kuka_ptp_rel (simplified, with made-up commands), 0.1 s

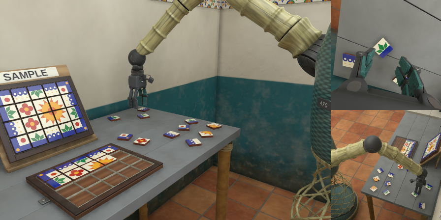R joints 136 28 -13 86 -13 -44 18, 751 -603 75, 1 1 -100, 63 78 2, 64. Torso joints 620. Base. Camera 722 671 410, -8 -96 -28, -100 9 -1

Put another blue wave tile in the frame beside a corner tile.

PTP_REL {A1 -0.46, A2 1.64, A3 -0.65, A4 -2.13, A5 -0.43, A6 -1.12, A7 -1.85}
